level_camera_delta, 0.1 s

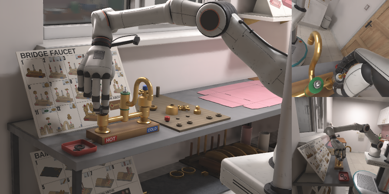R -120 444 1512, 0 100 -1, -8 -1 -100, 33, tips 21 37 177, 34 92 179, 9 91 178, -14 57 93, -31 55 85. Base. Camera 559, 1 26 97, 100 -4 0

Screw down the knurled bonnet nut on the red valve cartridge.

R499500501500516500484t500508499i499495499m500499499r500500499l501501499 B500500500
